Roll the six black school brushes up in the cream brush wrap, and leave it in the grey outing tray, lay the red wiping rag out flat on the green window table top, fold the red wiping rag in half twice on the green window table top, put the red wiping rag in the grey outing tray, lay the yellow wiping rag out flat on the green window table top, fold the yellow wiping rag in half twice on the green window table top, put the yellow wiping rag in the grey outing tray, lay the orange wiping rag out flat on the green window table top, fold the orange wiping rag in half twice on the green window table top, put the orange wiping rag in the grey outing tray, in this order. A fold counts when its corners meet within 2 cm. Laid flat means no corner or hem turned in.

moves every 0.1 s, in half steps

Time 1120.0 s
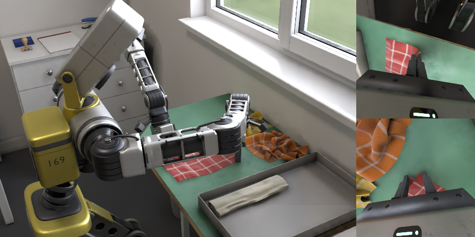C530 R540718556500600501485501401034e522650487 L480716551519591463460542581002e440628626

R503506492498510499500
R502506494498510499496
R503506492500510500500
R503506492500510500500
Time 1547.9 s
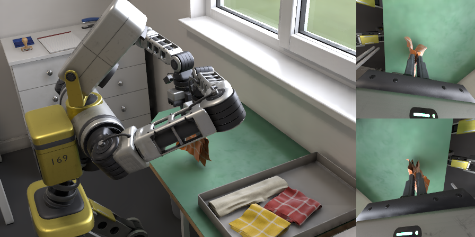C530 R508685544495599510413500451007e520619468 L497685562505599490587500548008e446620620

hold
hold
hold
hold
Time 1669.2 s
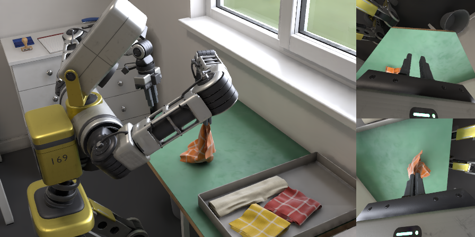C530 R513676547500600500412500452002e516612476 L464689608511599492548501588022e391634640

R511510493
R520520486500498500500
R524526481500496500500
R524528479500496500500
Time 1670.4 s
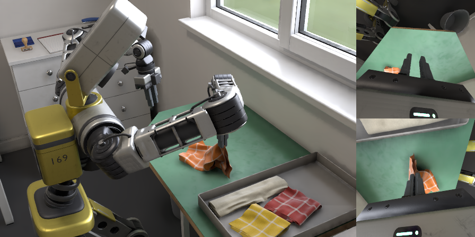C530 R525693537500600500416500445002e521621467 L464689608511599492548501588022e391634640

R516536484500494500500
R518536485500494500500
R515536486500494500500
R515534488500494500500
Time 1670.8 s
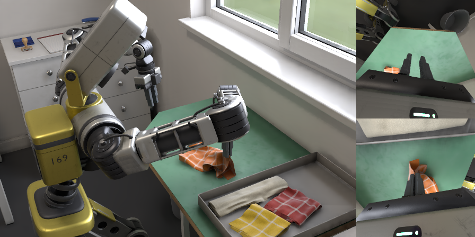C530 R529700534500600500419500441002e523626465 L464689608511599492548501588022e391634640

R512532489
R512530489501496498500
R510530491
R507530492500496500500
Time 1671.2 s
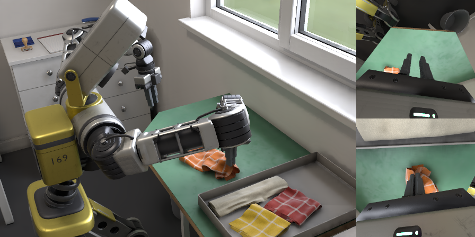C530 R531707532500600500421500439002e524629464 L464689608511599492548501588022e391634640

R507528492
R507524492500498500500
R506516496500498500500
hold
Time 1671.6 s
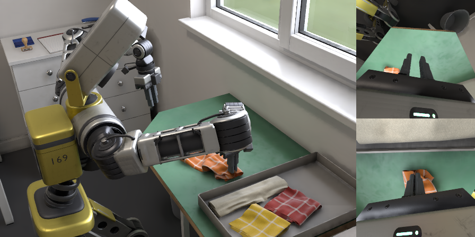C530 R533712530500600500422500438002e524632463 L464689608511599492548501588022e391634640

R500500500
hold
L505502498500498500500
L521506488499492502500
L539510479501484504500
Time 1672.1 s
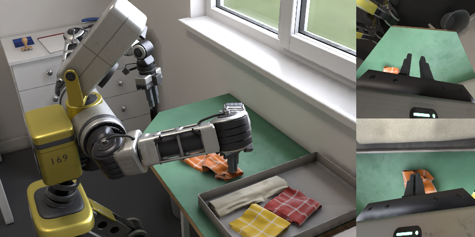C530 R533712530500600500422500438002e524632463 L466690607511599492545502589022e394633640

L548512472501480504500
L548512472501478503503
L546514471501478503500
L545514473501480504500e567474485
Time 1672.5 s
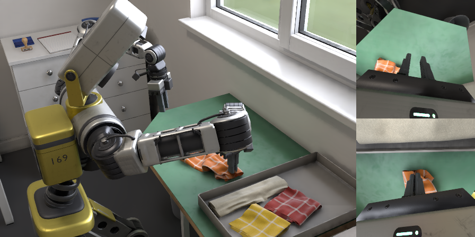C530 R533712530500600500422500438002e524632463 L476692601509599495531502595025e409626638

L545516473499480504500e563478481
Re499494504 L543516474499478502500
L541516474501478504500
L540516476501480504500
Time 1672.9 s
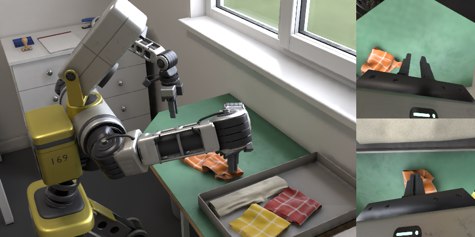C530 R533712530500600500422500438002e524631464 L485696595506600496515503599025e423622634

L540518476501480504500
L538518475501480503500
L536518474499480502500
L536518476499480502500
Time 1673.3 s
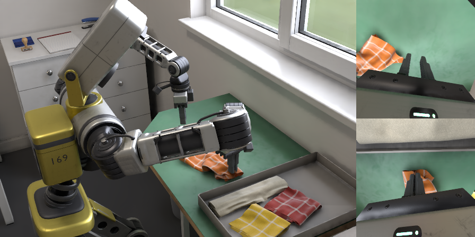C530 R533712530500600500422500438002e524631464 L493700590504600497501503600025e434622630

L533520477501480503500
L533522477502482501503
L533522477500482500500
L532522479499482502500e539504473
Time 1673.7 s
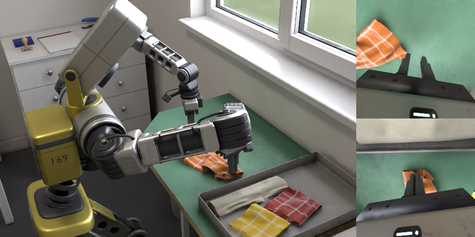C530 R533712530500600500422500438002e524631464 L501704585503600498486502599028e443624625

L531524479501482503500
L529524478502482501500
L528524480502480501500
L528524480501480503500
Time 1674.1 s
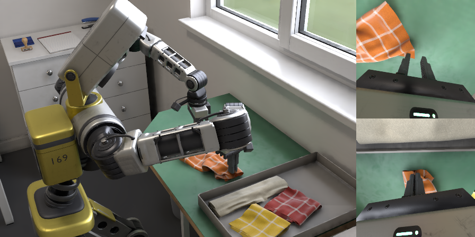C530 R533712530500600500422500438002e524631464 L507709581501600500473501596028e452626619

L526526479501482503500
L524524481500484500500
L514516490500490500500
L505506498500496500500
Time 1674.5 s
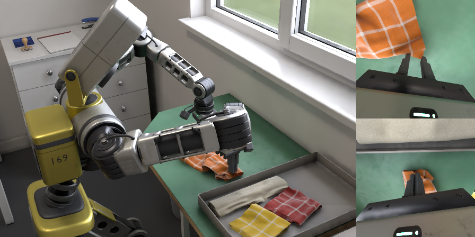C530 R533712530500600500422500438002e524631464 L512714577500600500462500592028e457629614

hold
hold
L502510501
L501520503
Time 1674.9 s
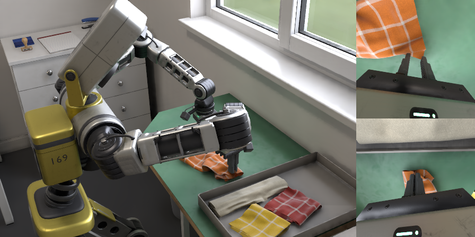C530 R533712530500600500422500438002e524631464 L512715577500600500462500592028e457630614

L501526503
L502520501
L500512500
L500508500500500500496
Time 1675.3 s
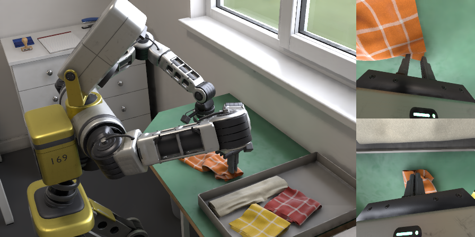C530 R533712530500600500422500438002e524631464 L512718578500600500462500592028e458632614

hold
hold
hold
L498508499500500500496
hold
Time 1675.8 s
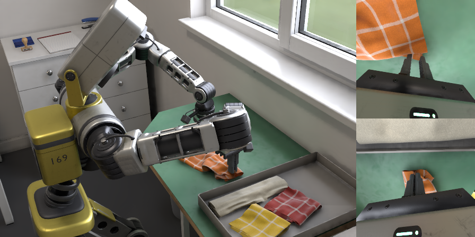C530 R533712530500600500422500438002e524631464 L512718577500600500462500592021e458632614

L497508501499500502495
hold
hold
L497508501500500500496
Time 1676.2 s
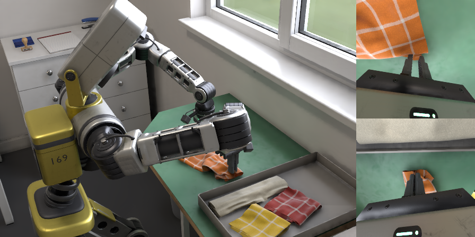C530 R533712530500600500422500438002e524631464 L512718577500600500462500592016e458632614

hold
hold
hold
L497508501502500501494
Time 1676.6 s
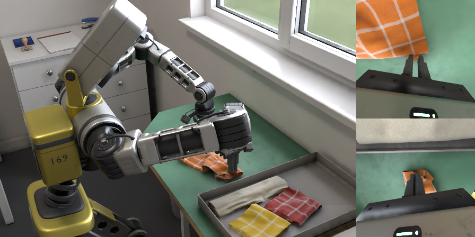C530 R533712530500600500422500438002e524631464 L512718577500600500462501592005e458632614

L497508501502500501494
hold
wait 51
R497490501 L497496503
R494480500500498500500 L494484504e493484502
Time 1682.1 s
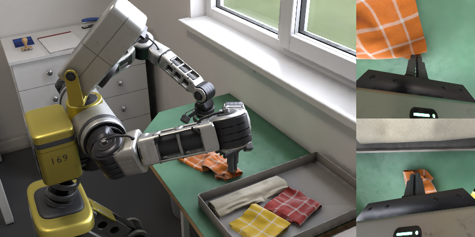C530 R532711530500600500422500438002e524631463 L512717578500600500462500592004e458632614

R491472501 L492472504500500500495e488478504
R487472500500498500500 L490466503e488478504
R487472502500498500500 L490468503
R487472502 L490466505
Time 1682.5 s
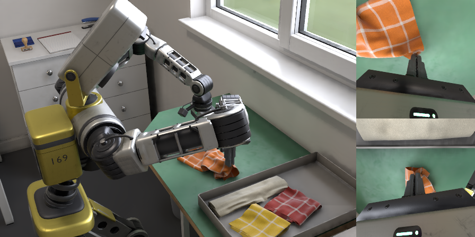C530 R530705530500600500423500436002e523628462 L510711578500600500462500592002e455627615

R485470501500498500500 L488466504
R483470501 L488466504
R483470501500498500500 L484466505
R482468502500496500500 L485464506
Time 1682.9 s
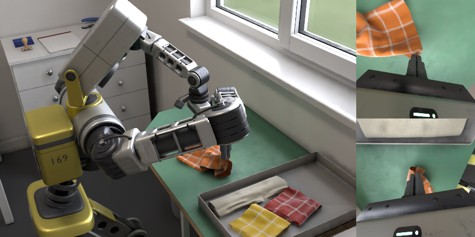C530 R526698531501600500424500435002e522624461 L507703580500600500462500592002e452623617

R480466504500496500500 L484462505500498500500
R478464503501494498500 L481460506501496498500e474472508
R473464504501492498500 L477458505501496496500e470468509
R472462503501494498500 L475456506501496496500e467470510
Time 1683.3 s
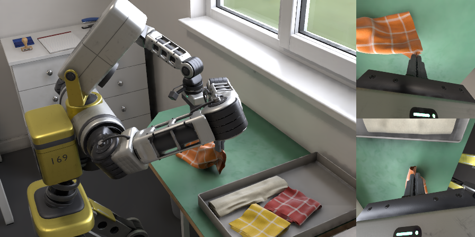C530 R521690531502600501427502432002e520621461 L503694581503600501460500591002e446618619

R470460502501494498500 L472454507501496498500
R467456504501492498500 L470452507501496498500
R465456503501492498500 L468452506501496496500
R465458505501494498500 L466454505503496497500
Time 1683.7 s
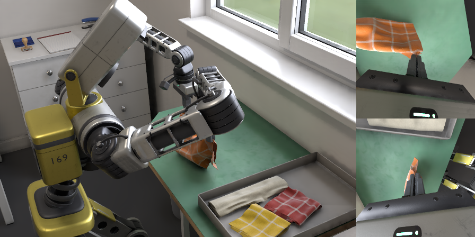C530 R514681532503600501430503428002e518616460 L496684582505600502457500590002e438613622

R463460504501494498500 L466454505503496497500
R465460505501494498500 L466454507501496496500
R465460505501494498500 L468456508501496496500e456480506
R465464505501492498500 L468458506501494498500e459480503
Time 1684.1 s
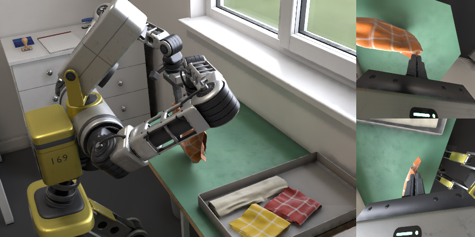C530 R506673533505600502434505425002e515611461 L489675584508600503454501589002e429608624

R469468504501492496500 L469462504503494499500
R471470505501494498500 L471466505503496497500
R473472506501494498500 L475468506501496496500
R473476504501492496500 L475470506501494496500
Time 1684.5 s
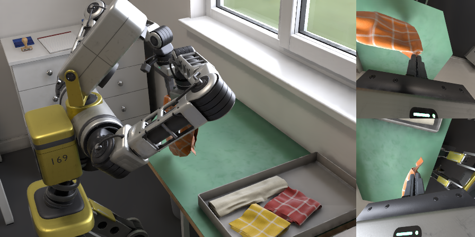C530 R500666534507600503438507422002e513607462 L483667585510599505451501587002e421606625

R473478504501492496500 L475472504502494494500
R475478504501492496500e486480504 L475474504502496494500
R477478505501492496500 L477476505501494496500
R477482505501492496500 L477476505501494496500
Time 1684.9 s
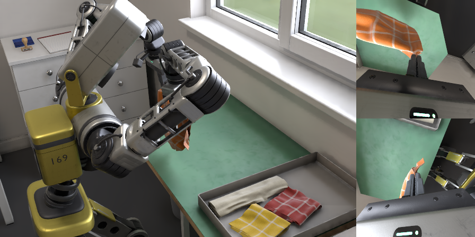C530 R495662535510599505443510419002e510603463 L478662585514599507447501585002e414605626

R477484505501492498500 L478478503502494494500
R478484503501492498500 L478478503502494494500
R480486504501492496500 L480480504502494494500
R482488504501494496500 L482484504501496496500
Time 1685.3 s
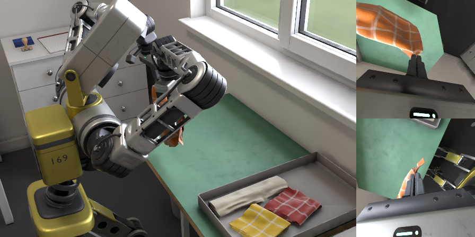C530 R490659535512599506448512416002e508601464 L473657586518598509444503583002e408605627

R488492504501496498500 L487492502501498498500
hold
L500500500
hold
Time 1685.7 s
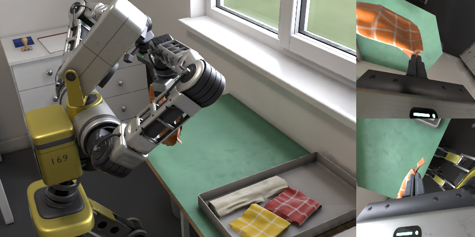C530 R489658536512599506449512415002e508600465 L472657586518598509444503583002e406605627

hold
hold
hold
hold
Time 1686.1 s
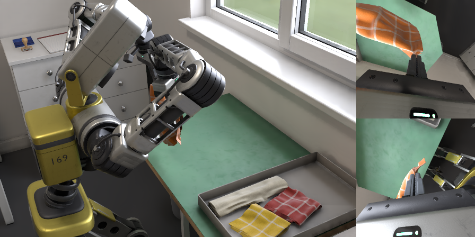C530 R489658536512599506449512415002e508600465 L472657586518598509444503583002e406605627

hold
hold
hold
hold
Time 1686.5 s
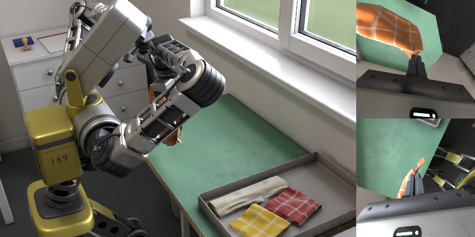C530 R489658536512599506449512415002e508600465 L472657586518598509444503583002e406605627

hold
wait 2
R500506500500502500500 L502508501
R502514501499502502500 L504516501499500502500
R506518502499502504500 L506522502e506500500
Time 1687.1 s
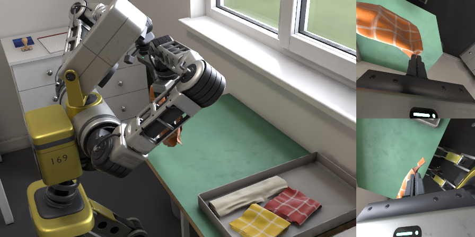C530 R490659536512599506448511415002e508601465 L472658587518598509444503583002e407605627

R509518503499502504500 L508522503499500504500e506500500
R509518503499504502500 L508522503
R511520504499504502500 L511524506497498501500
R513520505499504504500 L514524507497500503500
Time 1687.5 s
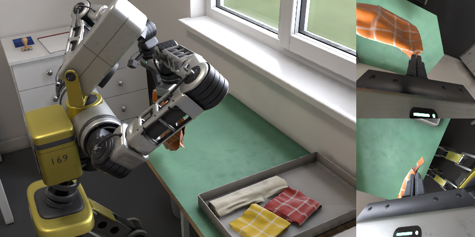C530 R492663536510599505445509417002e510603466 L474663587516598508443503582002e409606628

R517520506499506504500 L519524506498502506500
R523520508499508504500 L525526508498502506500
R527522509499508504500 L528528510499502504500
R530522512499508502500 L534528512499502504500
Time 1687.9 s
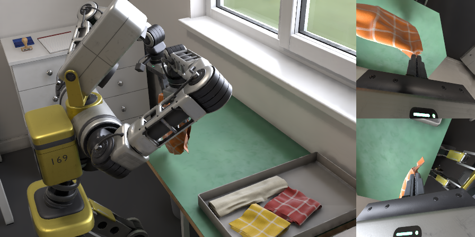C530 R496668538507600503441507420002e512605467 L479669589512599506444502583002e414608628

R532524513499506502500 L538528513498502506500
R534522512499506504500 L540530514
R534522512499508504500 L539530515497502503500e534508495
R532522513499508502500 L537530515496502505500
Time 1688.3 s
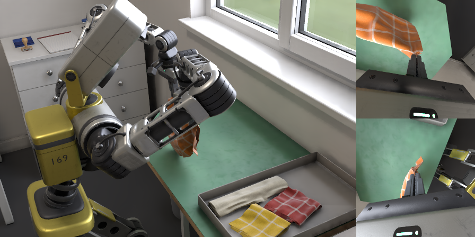C530 R503673541505600502437504423002e514609469 L487675592509600504445501584002e422610628

R529522514499508502500 L538532513498502506500
R529522514499508504500 L538534513499502504500
R529522514499506502500 L536536512499502502500
R528520516499506502500 L536538512499500502500
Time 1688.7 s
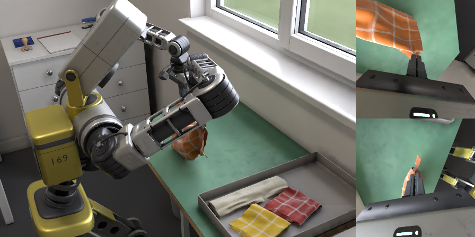C530 R509677544503600501433503426002e516612472 L495682595505600503447501585002e430613627

R526520515499506502500 L538538513499502504500
R526522515499508502500 L538538513
R526522515500508500500 L536540512499502502500
R525518515500506500500 L536542512499502502500e535522491
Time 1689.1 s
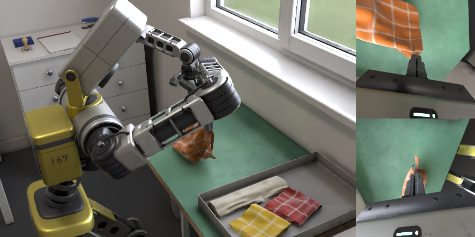C530 R515682547502600500429501430002e518615476 L503691598503600502448500585002e438619626

R523516514499506502500 L536542512497502503500e535522489
R521516513499506502500 L534540512
R517514512499506502500 L532540511499500502500
R514510513500506500500 L530540510499502502500
